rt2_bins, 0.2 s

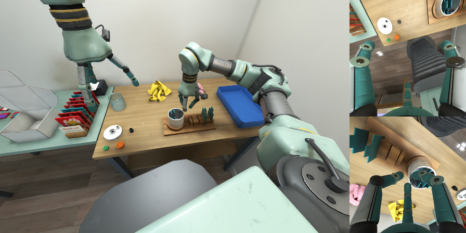R 471 -264 149, -1 0 -100, 25 97 0, 23, tips 0 -19 147, 17 10 147, -17 10 146. L 451 30 350, 0 0 -100, 0 -100 0, 142, tips 0 82 147, 71 -41 147, -71 -41 147. Camera 99 -33 554, 61 -27 -74, -40 -91 0

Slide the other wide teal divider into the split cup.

0 119 95 127 128 127 128 215 128 128 128 128 128 128 128 128 128 128 128 128 128 128 128 0 128 128 128 128 128 128 128 128 128
